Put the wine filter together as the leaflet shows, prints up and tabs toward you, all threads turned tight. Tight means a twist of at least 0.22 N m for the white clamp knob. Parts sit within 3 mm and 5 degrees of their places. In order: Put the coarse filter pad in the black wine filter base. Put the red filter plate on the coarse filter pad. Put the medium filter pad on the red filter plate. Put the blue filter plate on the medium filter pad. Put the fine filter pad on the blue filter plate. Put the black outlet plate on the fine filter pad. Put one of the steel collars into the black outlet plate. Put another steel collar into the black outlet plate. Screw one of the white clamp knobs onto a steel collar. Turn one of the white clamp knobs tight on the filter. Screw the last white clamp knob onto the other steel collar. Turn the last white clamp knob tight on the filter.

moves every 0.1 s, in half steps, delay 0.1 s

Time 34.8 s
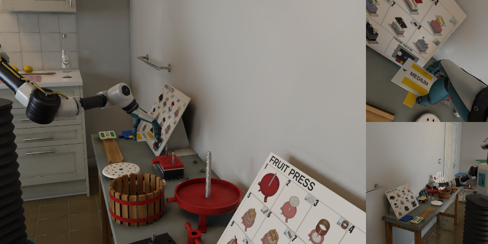C516 R467620608500600501595500530076t515502625i521593626m504592626r488592621l472590609e383571545

R588466439
R587468435
R587470434
R573478426t500511500m500494499
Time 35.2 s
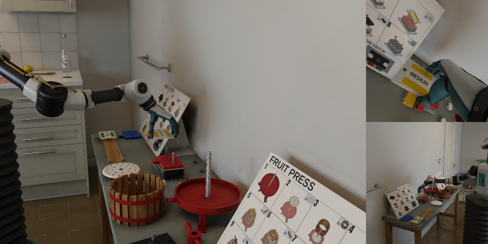C516 R483615597499600501595500530076t515502625i521593626m504592626r488592621l472590609e387568549

R552494414
R524510409
R501520416
R490524433
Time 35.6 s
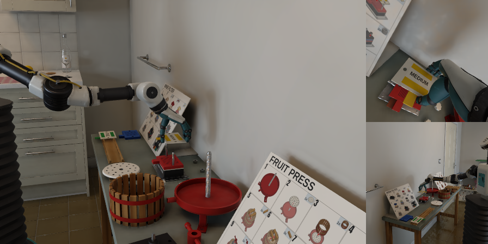C516 R493615580500600501595500530076t515502625i521593626m504592625r488592621l472590609e391564554

R488524451
R490516471
R491506487
hold
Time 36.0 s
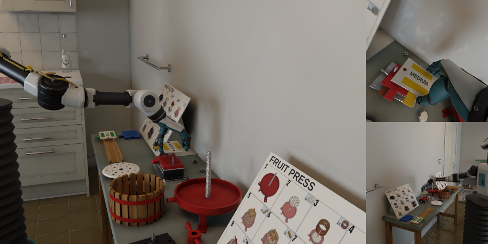C516 R492620571500600501595500530076t515502625i521593626m504592625r488592621l472590609e390561547

hold
hold
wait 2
R492494500
hold
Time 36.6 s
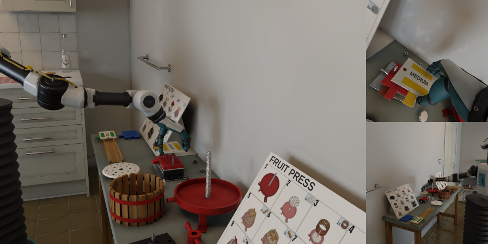C516 R492620571500600501595500530076t515502625i521593626m504592625r488592621l472590609e390561546

R492494500
hold
hold
hold
